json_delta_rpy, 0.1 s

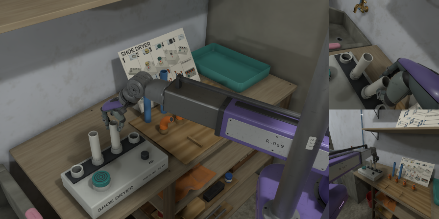R 232 721 193, 0 1 -100, 24 97 1, 24, tips 14 25 122, 23 64 123, 5 64 123, -8 29 64, -17 31 57. Base. Camera -578 339 918, 78 19 -60, 23 -97 0

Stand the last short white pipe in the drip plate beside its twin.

{"arm": {"grip": 0.28, "thumb": {"thumb_x": 0.0, "thumb_y": -1.2, "thumb_z": 0.0}}}
